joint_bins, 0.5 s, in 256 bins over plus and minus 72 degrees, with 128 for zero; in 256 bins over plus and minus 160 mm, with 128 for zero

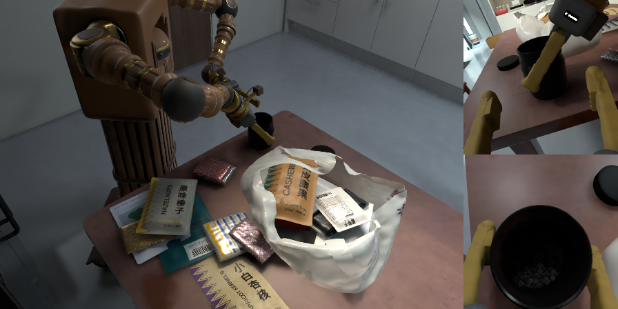R joints 96 42 55 124 -155 -52 -89, 472 -129 58, 61 25 -75, 38 -92 0, 100. L joints 72 30 58 119 -49 51 116, 403 -43 80, 61 -78 -14, -79 -61 0, 100. Torso joints 353. Camera 447 -1068 787, -6 74 -67, 100 8 0

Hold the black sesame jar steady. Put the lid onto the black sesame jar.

150 130 132 133 157 123 122 255 128 128 128 128 128 128 128 255 128
